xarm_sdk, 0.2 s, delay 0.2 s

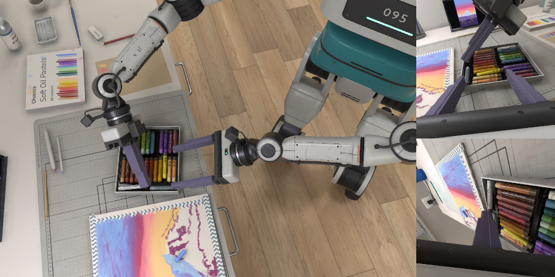R 617 -362 46, 46 63 -63, -75 -9 -65, 0. L 535 -313 36, 45 -77 -45, -86 -50 0, 95. Camera 872 -13 1048, -39 -24 -89, -50 87 -1
right.set_servo_cartesian([617.2, -361.9, 46.1, -133.9, 25.4, -58.8])
right.set_gripper_position(0)
left.set_servo_cartesian([534.8, -313.5, 35.8, 179.7, -63.3, -59.5])
left.set_gripper_position(630)

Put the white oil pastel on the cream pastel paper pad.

right.set_servo_cartesian([604.1, -377.9, 44.2, -134.0, 25.1, -59.3])
left.set_servo_cartesian([535.0, -308.9, 19.2, 180.4, -61.1, -59.8])
left.set_gripper_position(631)
